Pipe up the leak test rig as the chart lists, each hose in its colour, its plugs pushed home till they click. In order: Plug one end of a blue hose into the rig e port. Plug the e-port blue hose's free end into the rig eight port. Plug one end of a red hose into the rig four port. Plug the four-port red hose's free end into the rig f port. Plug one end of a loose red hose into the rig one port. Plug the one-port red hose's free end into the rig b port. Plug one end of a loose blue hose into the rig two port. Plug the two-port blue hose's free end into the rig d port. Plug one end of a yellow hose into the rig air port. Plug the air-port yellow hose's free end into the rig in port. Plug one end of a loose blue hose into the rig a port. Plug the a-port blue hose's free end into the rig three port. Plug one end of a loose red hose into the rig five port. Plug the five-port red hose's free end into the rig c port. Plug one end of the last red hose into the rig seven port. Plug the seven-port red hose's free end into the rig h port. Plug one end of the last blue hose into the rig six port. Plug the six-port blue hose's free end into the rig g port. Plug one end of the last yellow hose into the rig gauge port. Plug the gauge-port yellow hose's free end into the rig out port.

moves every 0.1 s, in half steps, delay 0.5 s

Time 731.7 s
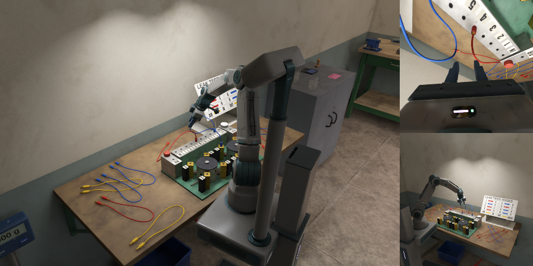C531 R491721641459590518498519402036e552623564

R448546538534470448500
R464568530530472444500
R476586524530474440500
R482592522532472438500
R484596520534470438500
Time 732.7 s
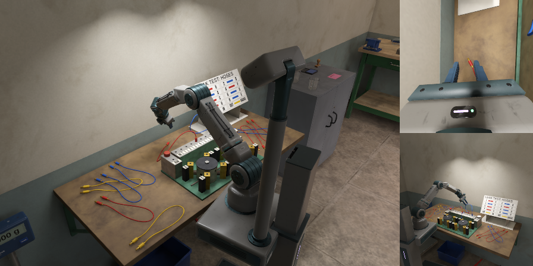C531 R461739662518580557577524441036e501649570

R504518502
R502510500
hold
hold
hold
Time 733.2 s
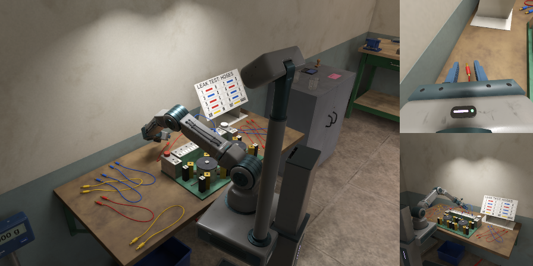C531 R457758665531556577592501462036e481671565

R504514504500494500493
R504528508498488500500
R506540510498484500500
R506540510498486500500
R504538504498490500500
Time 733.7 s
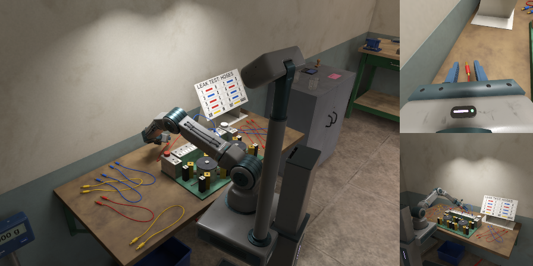C531 R457761666531555578593500462036e481673565

R500530502
R500520500
R500514500
hold
hold
